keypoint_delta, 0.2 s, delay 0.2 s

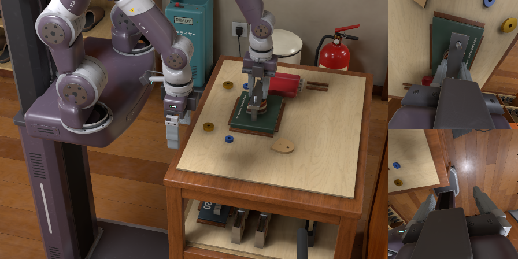R -45 968 1284, -1 100 0, -25 0 -97, 94. L 182 1069 1609, -1 100 0, -97 -1 25, 32. Base. Camera 1162, -1 60 80, 100 1 0

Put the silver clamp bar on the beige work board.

R501500500 L500470500510499497491499502 B500500500
